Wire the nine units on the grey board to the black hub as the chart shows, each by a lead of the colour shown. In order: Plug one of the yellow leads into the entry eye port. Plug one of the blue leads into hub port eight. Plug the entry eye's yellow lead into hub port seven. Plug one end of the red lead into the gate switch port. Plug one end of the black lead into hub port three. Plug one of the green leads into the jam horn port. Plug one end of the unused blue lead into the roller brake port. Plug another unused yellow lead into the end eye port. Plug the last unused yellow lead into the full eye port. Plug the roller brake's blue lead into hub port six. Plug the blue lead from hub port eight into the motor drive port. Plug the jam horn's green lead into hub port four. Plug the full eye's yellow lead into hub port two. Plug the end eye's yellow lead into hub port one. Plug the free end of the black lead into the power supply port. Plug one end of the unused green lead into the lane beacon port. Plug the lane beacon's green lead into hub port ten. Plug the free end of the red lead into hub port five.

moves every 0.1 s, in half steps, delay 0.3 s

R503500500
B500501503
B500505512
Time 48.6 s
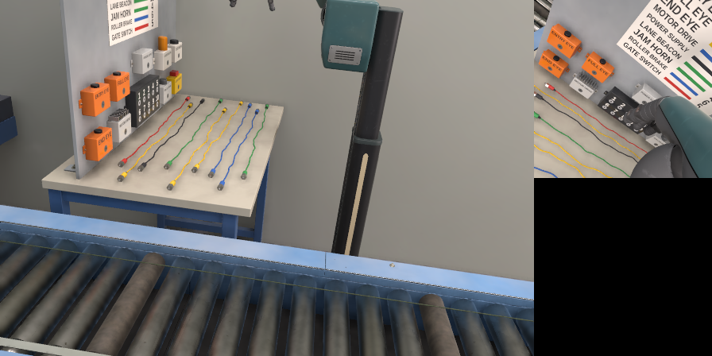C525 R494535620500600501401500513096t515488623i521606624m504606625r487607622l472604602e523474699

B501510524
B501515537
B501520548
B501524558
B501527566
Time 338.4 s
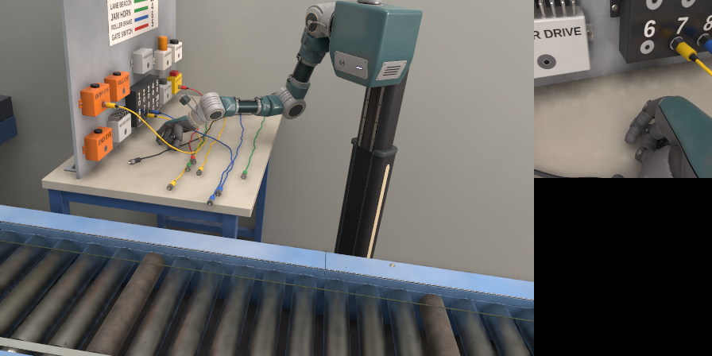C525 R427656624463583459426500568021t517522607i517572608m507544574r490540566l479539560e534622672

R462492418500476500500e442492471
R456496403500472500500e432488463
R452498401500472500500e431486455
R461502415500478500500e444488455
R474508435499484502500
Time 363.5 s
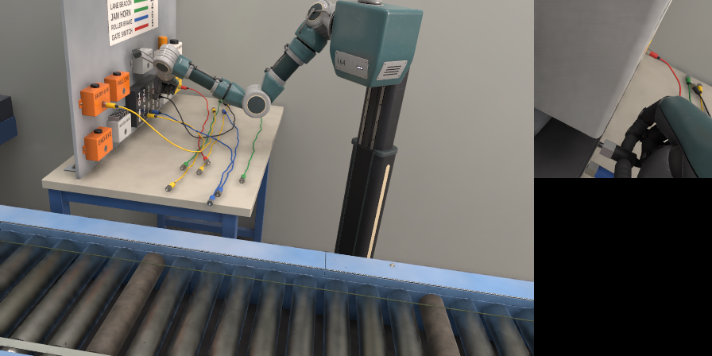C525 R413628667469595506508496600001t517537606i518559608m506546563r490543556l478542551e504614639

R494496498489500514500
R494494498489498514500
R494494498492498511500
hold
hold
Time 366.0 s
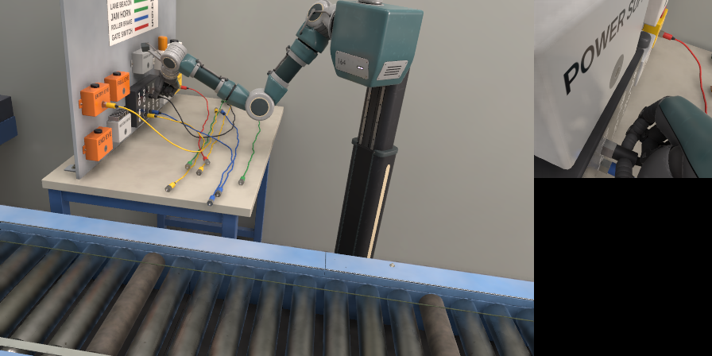C525 R411628667456590495508510599001t517537605i518560609m506546563r490543556l478542551e507616637

R507498500t500499499i500502499
R514490501t500497500i499504500e503502510
R519480502t500497500i500502500
R522468501i500501500
R523464500t500497500i500499499m500499505r500498503l501498502
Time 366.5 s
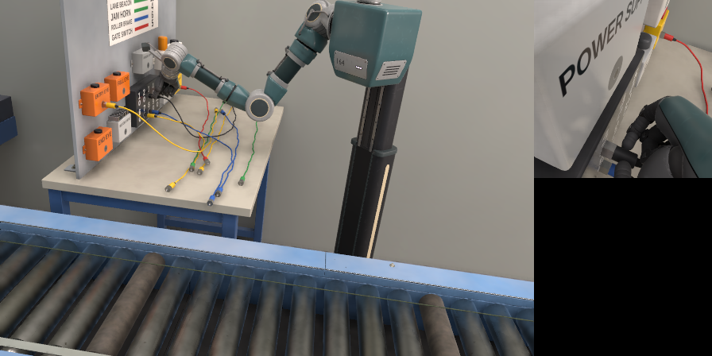C525 R411627667456590495507510599006t516534605i518564609m506546563r490543556l478542551e508617638

R516476499t501498501m500499506r500499503l501498505
R508490499m500500506r500498507l500499504
Rt501499501i500499500m500500506r500500504l500499503
Rm500499505r500500504l500500502
Rm500499504r500500502
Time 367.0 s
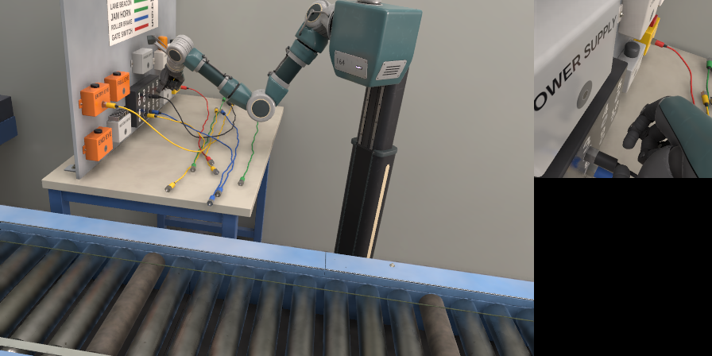C525 R415621667456590495507509599009t517531606i517565608m506545568r490541560l479540555e508617639

Rr500500502l501500502
Rr500500502
Rm500500501l500500502
Rr500499501l500500502
hold
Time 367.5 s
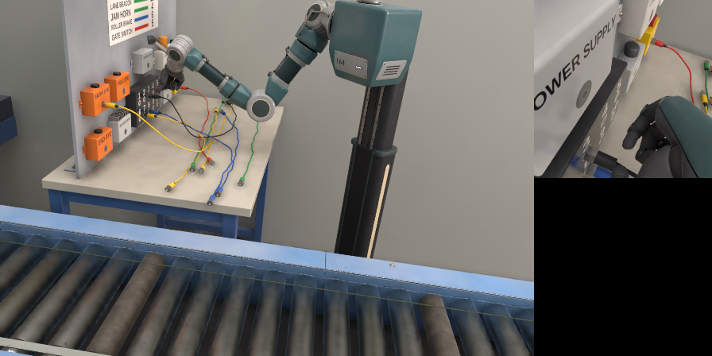C525 R415621667456590495507509599009t517530606i518564608m506544573r490541565l479539558e508617638

hold
hold
hold
hold
hold
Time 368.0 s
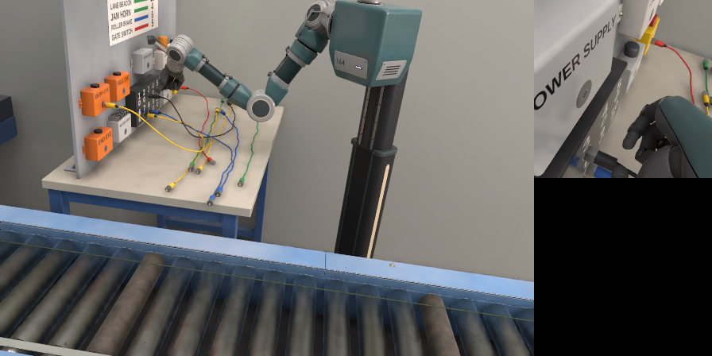C525 R415621667456590495507509599009t517530606i518564608m506543574r490540566l478539560e508617638

hold
hold
hold
hold
hold
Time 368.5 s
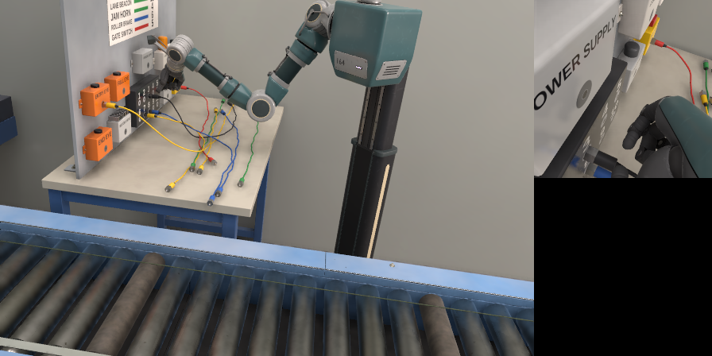C525 R415621667456590495507509599009t517530606i518564608m506543574r490540566l478539560e508617638

hold
hold
hold
hold
hold
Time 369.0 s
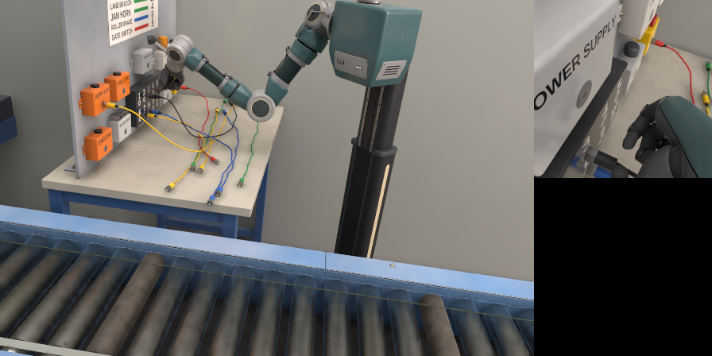C525 R415621667456590495507509599009t517530606i518564608m506543574r490540566l478539560e508617638

hold
hold
hold
hold
hold
